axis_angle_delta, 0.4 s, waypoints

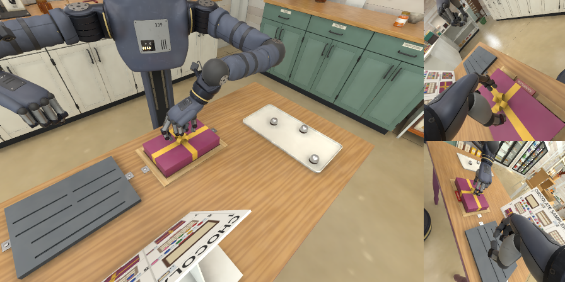R 500 -300 179, 0 0 -100, 50 87 0, 0, tips 17 35 107, 18 58 108, 7 43 74, -10 40 66, -21 39 60. L 497 10 64, -1 0 -100, -13 99 0, 65, tips 15 -7 124, 24 -86 125, 7 -86 125, -10 -40 65, -22 -39 59. Base. Camera 966 -67 515, -64 26 -72, 33 94 4

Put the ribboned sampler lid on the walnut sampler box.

right position: 0.0 0.0 0.0; gripper: 0.1; thumb: 0.0 0.0 0.0; index: 0.0 0.0 0.0; middle: 0.0 0.1 0.0; ring: 0.0 0.0 -0.1; little: 0.0 0.1 -0.1
left position: -1.9 0.9 5.3; gripper: 8.3; thumb: 0.0 0.9 0.0; index: 0.0 -1.0 0.0; middle: 0.0 -0.9 0.0; ring: 0.0 0.0 0.1; little: 0.0 0.0 0.0
base: 0.0 0.0 0.0
